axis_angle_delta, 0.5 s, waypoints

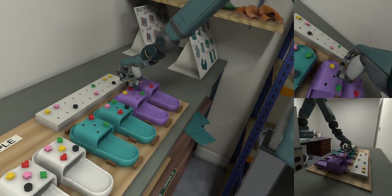R 21 -612 97, -1 -3 -100, -8 -100 3, 4, tips 17 33 106, 18 59 108, 6 44 65. Base. Camera 680 -155 518, -76 -42 -50, -56 81 16

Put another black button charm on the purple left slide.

position: 0.7 5.9 -0.5; rotation: 0.60 0.22 0.77 0.8; gripper: 0.1; thumb: 0.0 0.1 -0.1; index: 0.0 -0.4 -0.2; middle: 0.0 0.0 0.0
base: 0.0 0.0 0.0
